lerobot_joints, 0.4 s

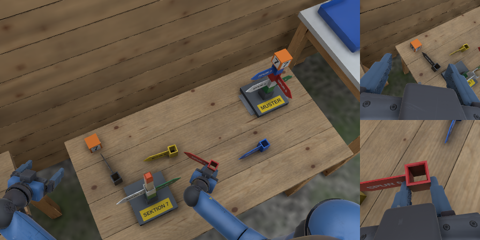R joints -20 -3 80 -49 -71 89, 474 -245 99, 41 -61 -68, -82 -57 1, 35. L joints 25 24 103 45 -97 -47, 622 301 418, 59 -49 -64, -64 -77 0, 94. Torso joints 776. Base. Camera 129 127 1504, 39 -23 -89, -45 -89 4
{"right_j1.pos": -19.6, "right_j2.pos": -3.0, "right_j3.pos": 80.3, "right_j4.pos": -49.0, "right_j5.pos": -70.9, "right_j6.pos": 89.0, "right_grip.pos": 37, "left_j1.pos": 25.4, "left_j2.pos": 23.5, "left_j3.pos": 103.1, "left_j4.pos": 44.7, "left_j5.pos": -97.4, "left_j6.pos": -47.2, "left_grip.pos": 100, "t1.pos": 775.9, "forward.pos": 0.0, "left.pos": 0.0, "turn_left.pos": 0.0}

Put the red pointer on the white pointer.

{"right_j1.pos": -19.4, "right_j2.pos": -10.5, "right_j3.pos": 94.5, "right_j4.pos": -44.8, "right_j5.pos": -62.4, "right_j6.pos": 70.3, "right_grip.pos": 0, "left_j1.pos": 25.4, "left_j2.pos": 23.5, "left_j3.pos": 103.2, "left_j4.pos": 44.6, "left_j5.pos": -97.4, "left_j6.pos": -47.2, "left_grip.pos": 100, "t1.pos": 775.9, "forward.pos": 0.0, "left.pos": 0.0, "turn_left.pos": 0.0}
